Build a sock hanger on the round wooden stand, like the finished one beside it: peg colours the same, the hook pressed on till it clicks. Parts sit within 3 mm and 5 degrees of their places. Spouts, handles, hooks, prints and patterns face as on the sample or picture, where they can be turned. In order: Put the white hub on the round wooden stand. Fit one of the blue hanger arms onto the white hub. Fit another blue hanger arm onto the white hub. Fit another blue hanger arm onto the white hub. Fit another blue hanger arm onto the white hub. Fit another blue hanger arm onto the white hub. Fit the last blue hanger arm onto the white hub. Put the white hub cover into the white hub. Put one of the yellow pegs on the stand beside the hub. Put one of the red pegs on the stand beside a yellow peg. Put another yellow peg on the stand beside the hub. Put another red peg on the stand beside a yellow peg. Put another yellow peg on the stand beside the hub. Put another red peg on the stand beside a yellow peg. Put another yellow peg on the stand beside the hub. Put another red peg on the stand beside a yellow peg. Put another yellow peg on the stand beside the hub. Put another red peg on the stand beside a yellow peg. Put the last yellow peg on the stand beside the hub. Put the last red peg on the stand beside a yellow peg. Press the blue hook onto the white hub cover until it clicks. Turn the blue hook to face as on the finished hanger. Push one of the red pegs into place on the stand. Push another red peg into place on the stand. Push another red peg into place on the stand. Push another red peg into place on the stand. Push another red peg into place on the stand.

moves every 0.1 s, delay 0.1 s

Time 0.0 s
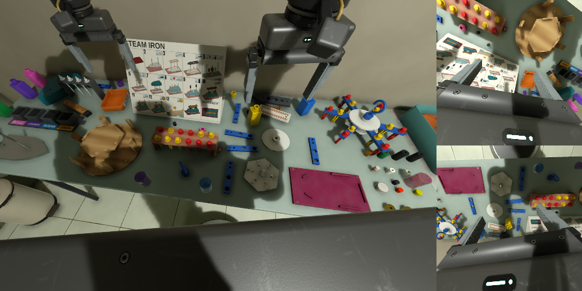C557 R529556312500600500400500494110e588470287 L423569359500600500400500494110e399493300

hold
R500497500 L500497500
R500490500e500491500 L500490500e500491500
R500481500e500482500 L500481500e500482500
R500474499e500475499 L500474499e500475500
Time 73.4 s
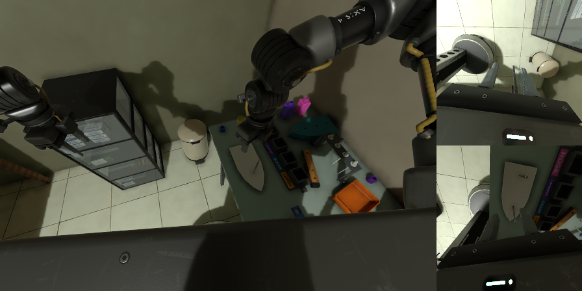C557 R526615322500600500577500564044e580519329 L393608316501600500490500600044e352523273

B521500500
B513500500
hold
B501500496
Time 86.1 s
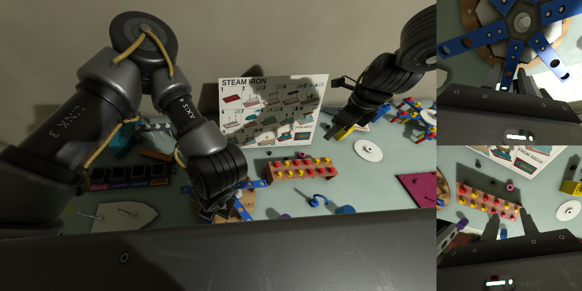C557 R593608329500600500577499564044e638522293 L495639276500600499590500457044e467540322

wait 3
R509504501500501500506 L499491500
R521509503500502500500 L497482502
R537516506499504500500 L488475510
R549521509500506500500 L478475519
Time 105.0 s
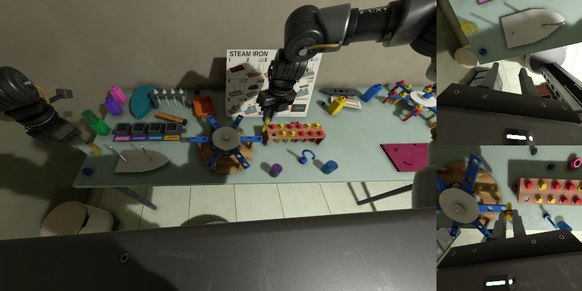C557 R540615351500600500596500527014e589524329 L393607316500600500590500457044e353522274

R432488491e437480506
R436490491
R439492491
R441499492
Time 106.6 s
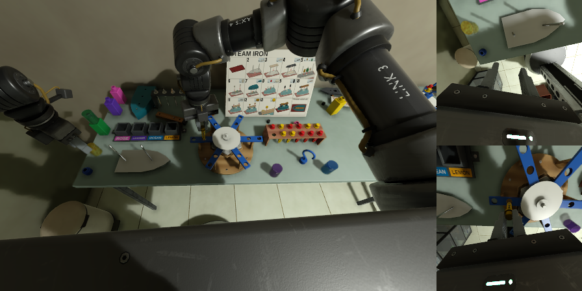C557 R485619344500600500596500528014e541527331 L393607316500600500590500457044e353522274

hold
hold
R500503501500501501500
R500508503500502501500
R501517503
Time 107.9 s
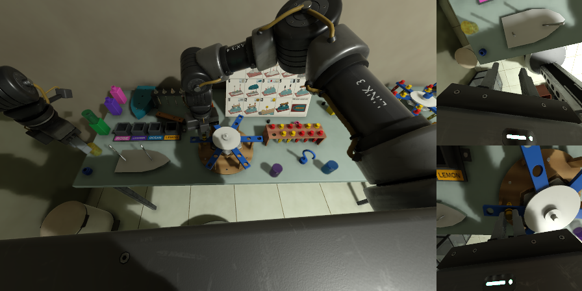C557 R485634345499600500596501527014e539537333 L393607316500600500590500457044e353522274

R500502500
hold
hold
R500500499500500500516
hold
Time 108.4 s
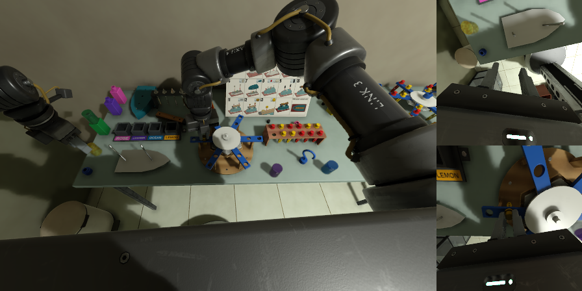C557 R485635345499600500596500527014e539538333 L393607316500600500590500457044e353522274

hold
hold
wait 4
R501492501
R504483501
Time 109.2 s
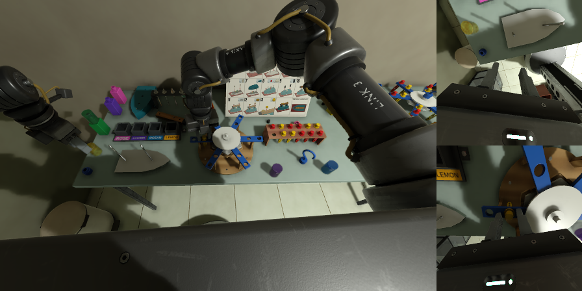C557 R485634344500600500596500527030e539537333 L393607316500600500590500457044e353522274

R514478504
R527480506
R544486511
R557491514
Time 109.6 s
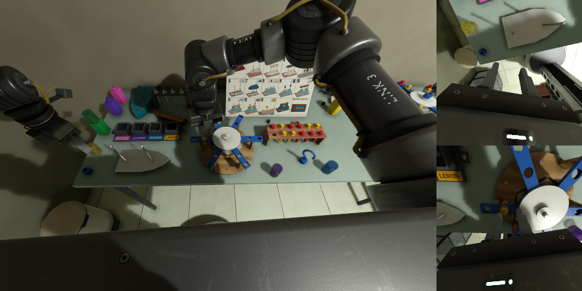C557 R492627346499600500596500527030e549531334 L393607316500600500590500457044e353522274

R565497517
R567500517e556492500
R567504517500499499500e554496498
R566506516e553498495
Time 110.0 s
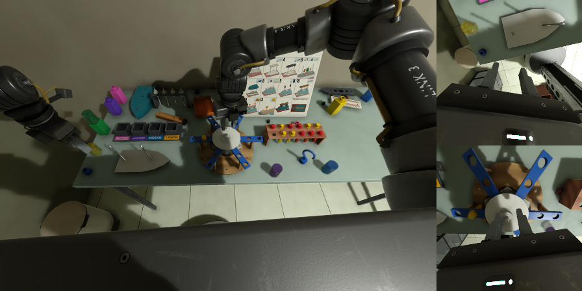C557 R515626352499600500596501527030e570529334 L393607316500600500590500457044e352522274

R566509516
R565510516
R564511517
R562513516
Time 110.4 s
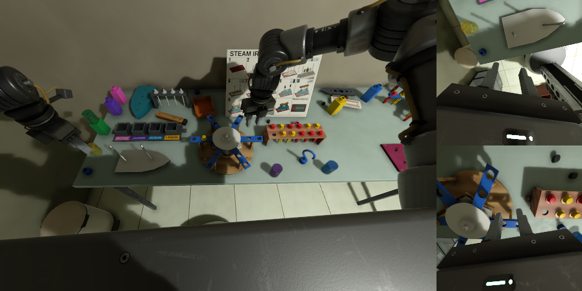C557 R541630359500600500596500528030e590531331 L393607316500600500590500457044e353522274

R551517513
R538520509
R520520505e507510499
R508516502
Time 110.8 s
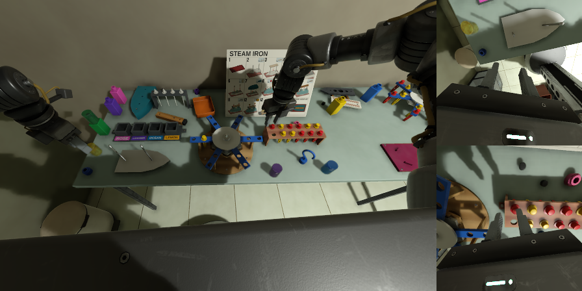C557 R559637363500600500596500527030e599535329 L393607316500600500590500457044e352522274

R501509500
R500503500
hold
hold
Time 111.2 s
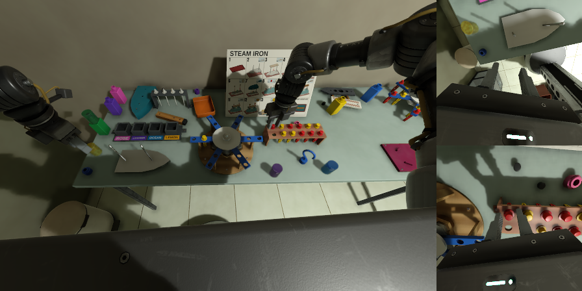C557 R560640363500600500596500528030e599536329 L393607316500600500590500457044e353522274

hold
hold
R500500500500500500478
hold
hold
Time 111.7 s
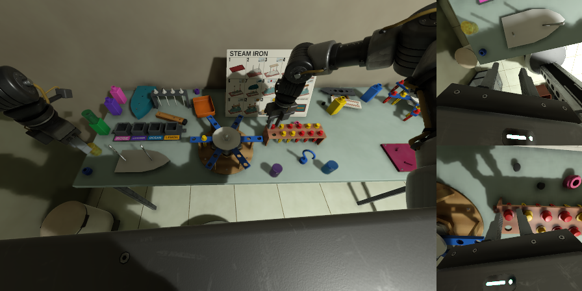C557 R560640363500600500596500528021e599536329 L393607316500600500590500457044e353522274

hold
hold
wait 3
R500490500
R500479500
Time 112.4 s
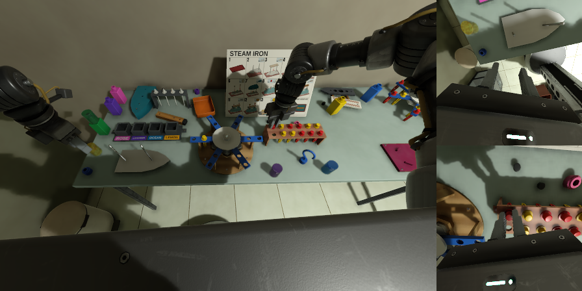C557 R560639363500600500596500528014e599536329 L393607316500600500590500457044e353522274

R500465500
R499459499
R493459498
R485465496
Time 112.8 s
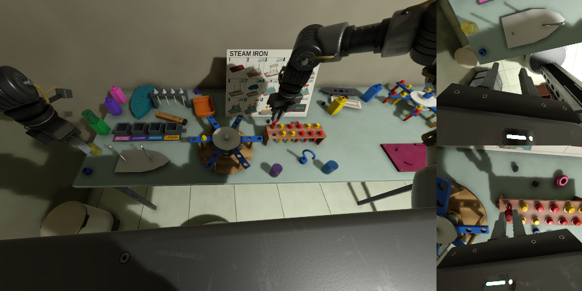C557 R559625363500600501596500527014e600527326 L393607316500600500590500457044e353522274

R468474493
R453480490
R439486487e457489511
R434490485e451491511
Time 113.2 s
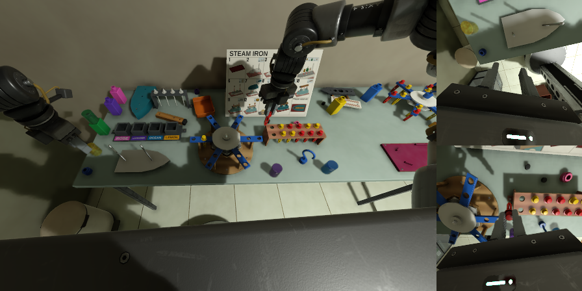C557 R540616359500600500596500528014e590522328 L393607316500600500590500457044e353522274

R432492484
R432492484
R433493485
R434494486
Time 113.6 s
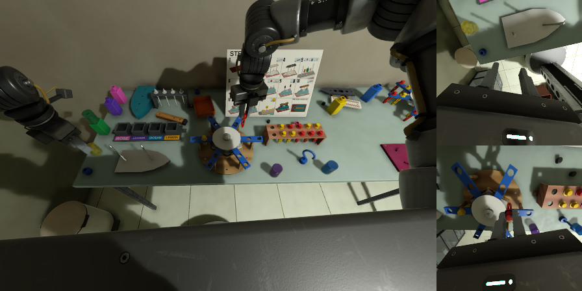C557 R518613354501600500596499527014e570520332 L393607316500600500590500457044e353522274

R433496485
R432497485
R433500485e438503492
R436502486
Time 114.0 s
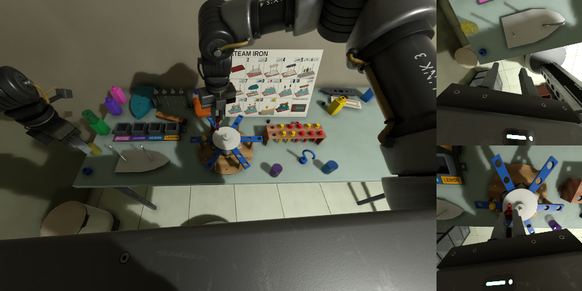C557 R492612349501600500596500527014e547521331 L393607316500600500590500457044e353522274

R447505488
R460508490
R476513495
R489515498
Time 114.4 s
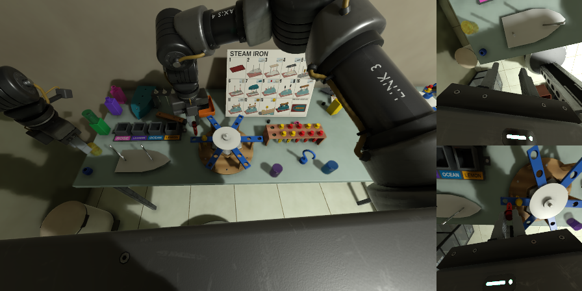C557 R475615345501600500596499528014e531525327 L393607316500600500590500457044e353522274

R497512500
R500506500
R500502500
hold
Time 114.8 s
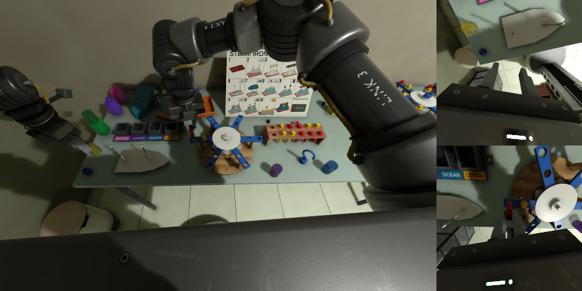C557 R474618345500600500596500527014e529527327 L393607316500600500590500457044e353522274

hold
R501500500499500500500
hold
hold
hold
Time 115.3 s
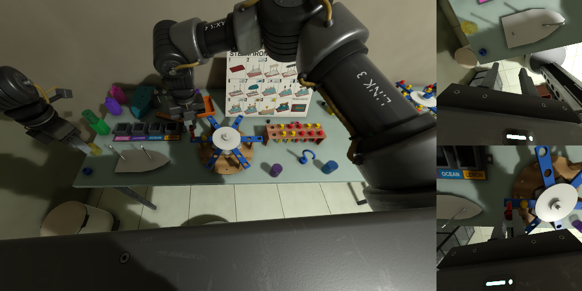C557 R474619345500600499596500528014e529527327 L393607316500600500590500457044e353522274

R500504499501501500500
R500509499
R500519499
R500525499
R500528500
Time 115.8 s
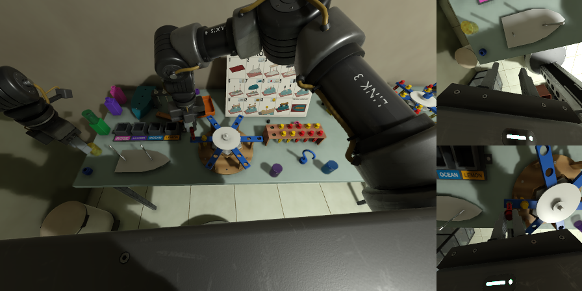C557 R474623345500600500596500527014e529532328 L393607316500600500590500457044e353522274

R501525500
R501520500
R500515499
R500510499
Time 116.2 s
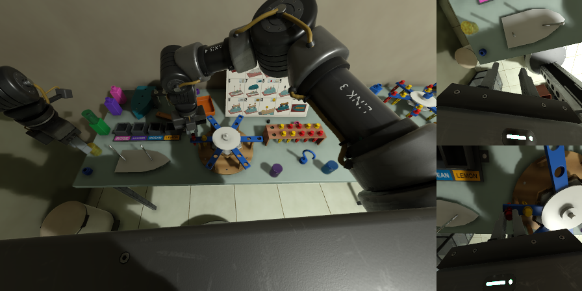C557 R474632344500600500596500527014e528537329 L393607316500600500590500457044e353522274

R500506498
R500503499
hold
hold
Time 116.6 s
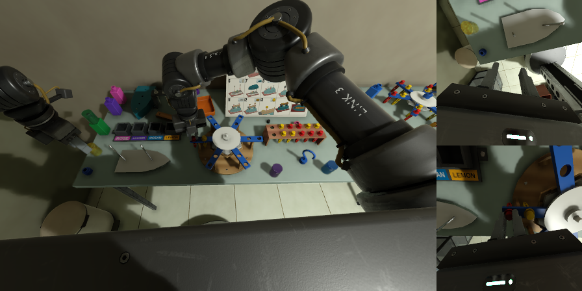C557 R474635344500600500596500527014e528539329 L393607316500600500590500457044e353522274

hold
R500500499500500500516
hold
hold
hold
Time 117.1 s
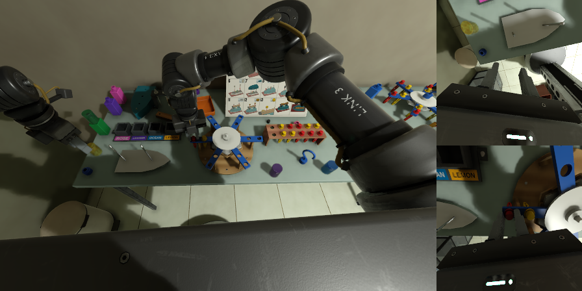C557 R474635344500600500596500527030e528539329 L393607316500600500590500457044e353522274

hold
hold
R502491500
R505483501
R516478502
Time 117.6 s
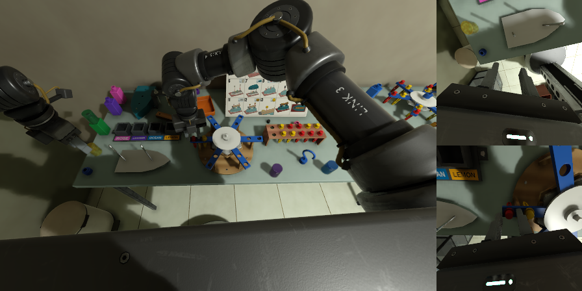C557 R475632344500600500596500527030e529537329 L393607316500600500590500457044e353522274

R531481503
R550486505e547482511
R563492507e558483511
R571496508e566489510
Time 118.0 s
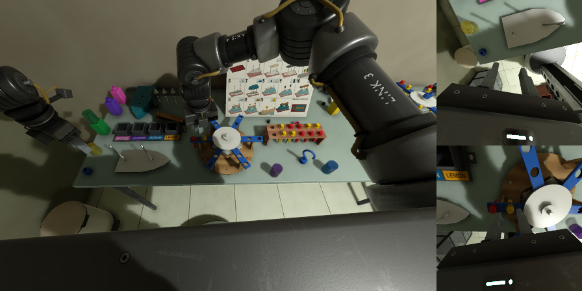C557 R494626346500600501596500527030e545530333 L393607316500600500590500457044e353522274

R571498507e567492506
R572500507
R571502506
R571505507
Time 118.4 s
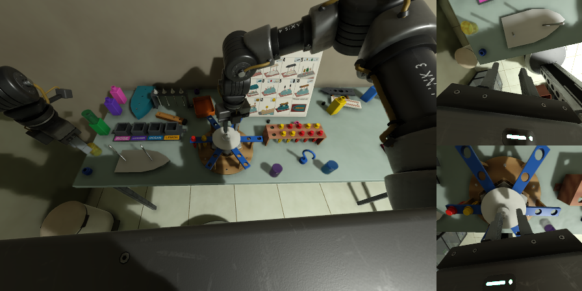C557 R522626349500600501596500527030e571528334 L393607316500600500590500457044e353522274

R571508507
R571509507e557503488
R570510507e554502485
R570510507e553503482
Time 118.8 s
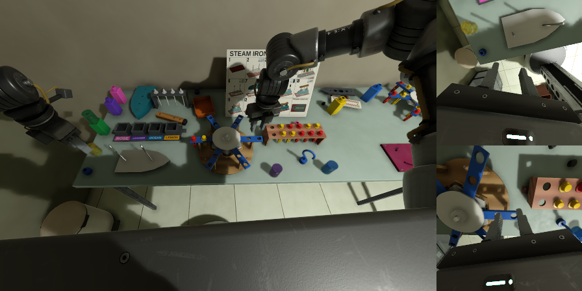C557 R545630351500600500596500527030e593529329 L393607316500600500590500457044e352522274

R568512507500499500500
R557515506e543518483
R543519504e533522487
R524520502
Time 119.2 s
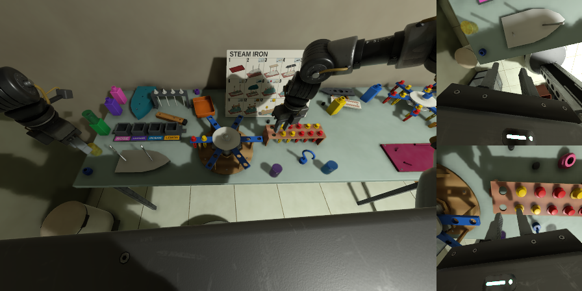C557 R567635353500600500596500528030e610535323 L393607316500600500590500457044e352522274

R510517501
R501510501
R500504500
hold
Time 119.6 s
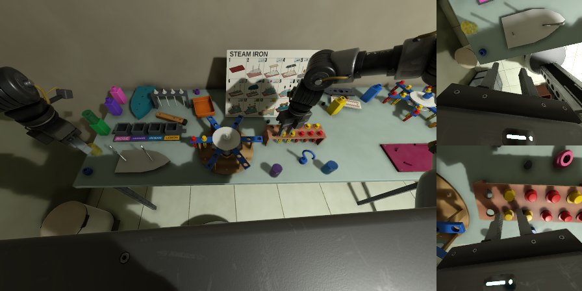C557 R570640354500600500596500528030e612538322 L393608316500600500590500457044e353522274

hold
R500500500
hold
hold
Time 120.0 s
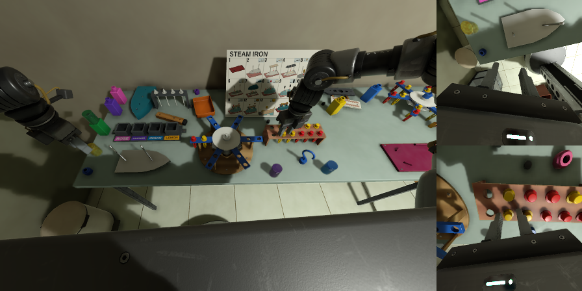C557 R570640354500600500596500528030e612538322 L393608316500600500590500457044e352522274

hold
R500500500500500500478
hold
hold
hold
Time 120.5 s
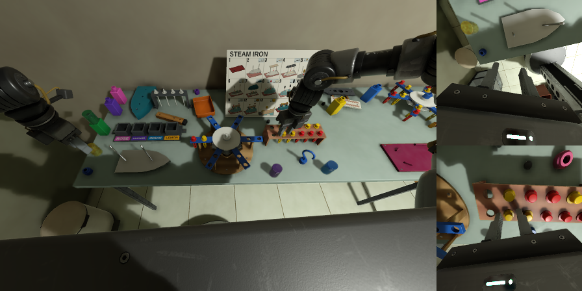C557 R570640354500600500596500528018e612538323 L393608316500600500590500457044e353522274

hold
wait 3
R500490500
R500479500
R500466500
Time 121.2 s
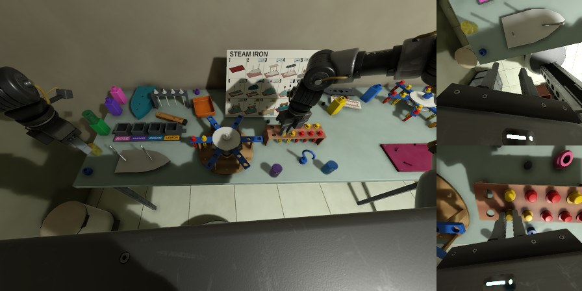C557 R570638354500600500596500528014e613536322 L393608316500600500590500457044e353522274

R499459498
R494459497500498500500
R486466494499495500500
R472477489499488499500e484480504
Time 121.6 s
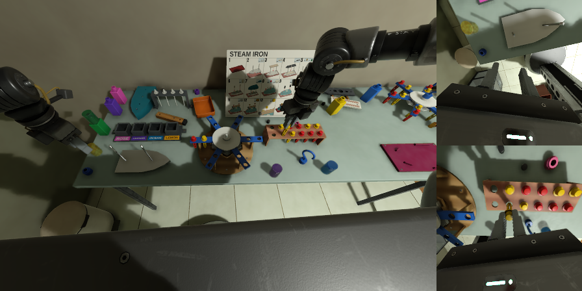C557 R568622353500600501595500530014e613528320 L393608316500600500590500457044e352522274

R457484483500482500500e473483510
R445490478500477500500e463486515
R438494476500476500500
R436497475499475500500
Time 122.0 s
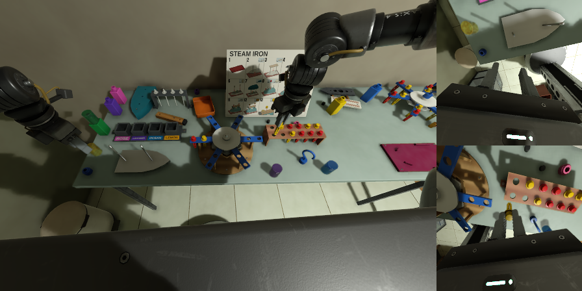C557 R549617345500600501584499554014e600522325 L393608316500600500590500457044e353522274

R436498475499474500500
R436498474499473500500
R437497474500474501500e443494510
R436497474500474501500e439493506
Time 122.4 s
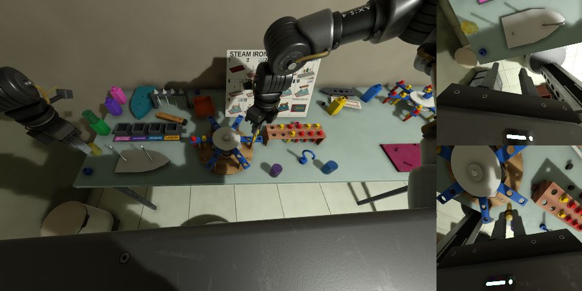C557 R528617337501600500564500577014e579520330 L393608316500600500590500457044e353522274

R437497475500475501500e440494503
R442498477500476500500e442496500
R451501481500480500500
R466505486500486500500
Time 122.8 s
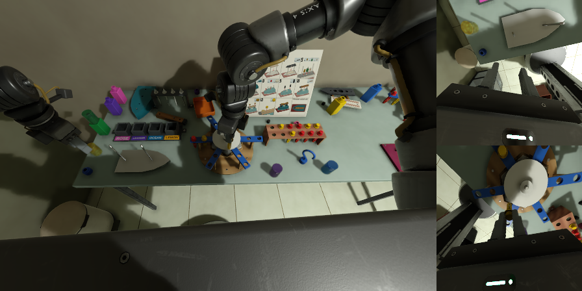C557 R505616328500600500535500594014e557518331 L393607316500600500590500457044e353522274

R479508491500491501500
R491507496
R497505499
R500502500500500500500
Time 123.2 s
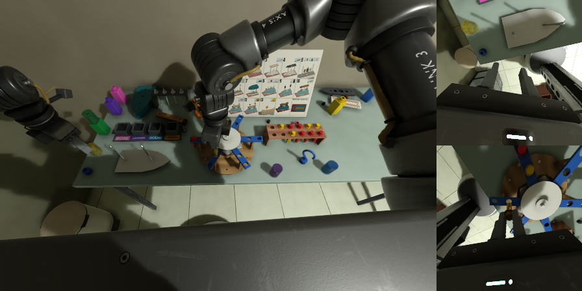C557 R497618325500600500525500597014e551520331 L393607316500600500590500457044e353522274

hold
hold
hold
hold
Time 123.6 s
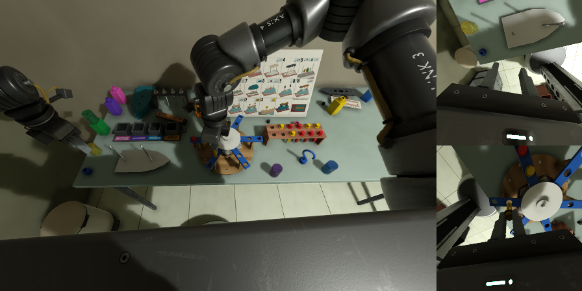C557 R497618325500600500525500597014e551520331 L393607316500600500590500457044e353522274

R500509500
R500518500
R500528500
R500532501500500501500
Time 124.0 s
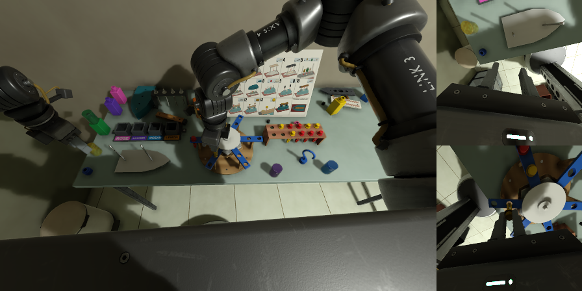C557 R497624325500600500525500597014e549525332 L393607316500600500590500457044e353522274

R500528500
R501521500
R501514500
R500511499
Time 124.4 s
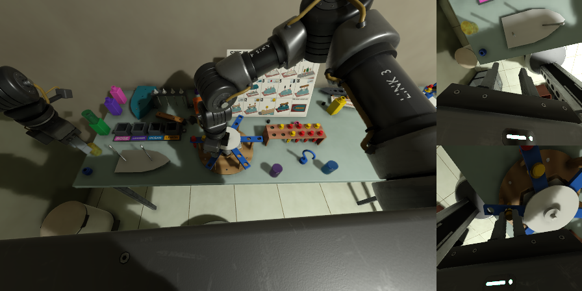C557 R497633325499600500525500597014e549532334 L393607316500600500590500457044e353522274

R500507500
hold
hold
hold
R500500500500500500516
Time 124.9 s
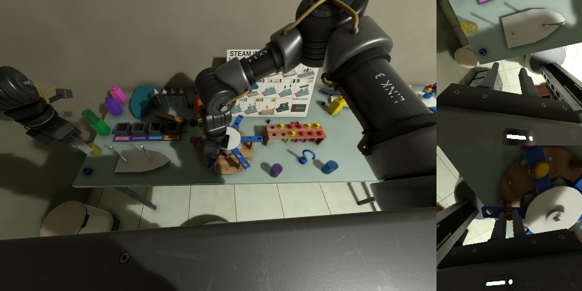C557 R497635325499600500525500597014e548534334 L393607316500600500590500457044e353522274

hold
hold
hold
hold
hold
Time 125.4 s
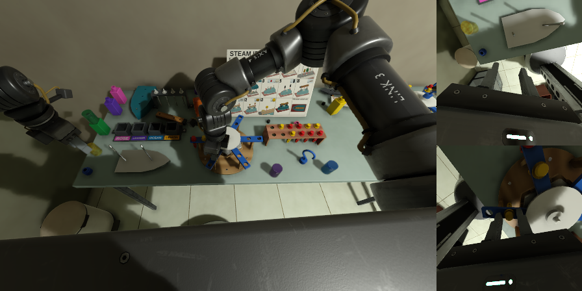C557 R496635325499600500525500597030e548534334 L393607316500600500590500457044e353522274

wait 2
R501492500
R504484501
R513480506
R525484511e525482499
R541491519e539486500
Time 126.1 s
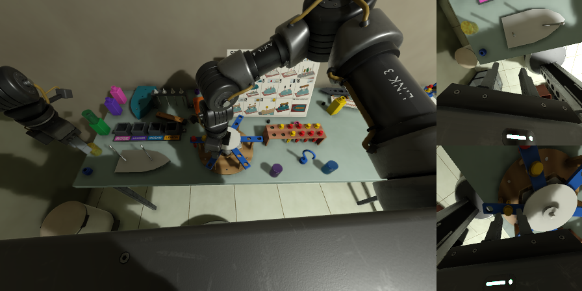C557 R501629327499600500525500597030e554528334 L393607316500600500590500457044e353522274

R553497525e550493500
R561502528
R563504529
R563504529
